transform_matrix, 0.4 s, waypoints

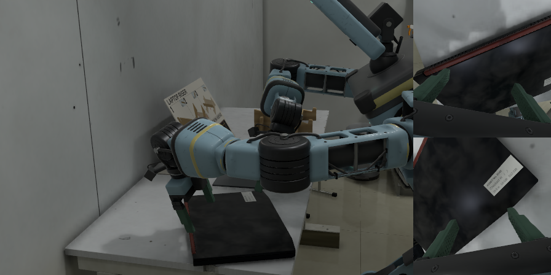R 440 29 81, 26 20 -94, -25 -93 -27, 85. L 584 217 81, -25 -20 -95, -25 -93 27, 107. Base. Camera 332 1320 609, 19 -94 -28, -98 -19 -4
right matrix: 0.932 -0.254 0.257 0.440 -0.309 -0.929 0.203 0.029 0.187 -0.269 -0.945 0.081; gripper: 0.085
left matrix: 0.935 -0.250 -0.252 0.584 -0.304 -0.931 -0.204 0.217 -0.183 0.267 -0.946 0.081; gripper: 0.107
base: 0.000 0.000 0.000

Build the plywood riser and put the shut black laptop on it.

right matrix: 0.975 0.099 0.201 0.444 0.056 -0.976 0.212 0.002 0.217 -0.196 -0.956 0.079; gripper: 0.080
left matrix: 0.974 0.105 -0.202 0.579 0.062 -0.976 -0.211 0.244 -0.219 0.193 -0.957 0.078; gripper: 0.105
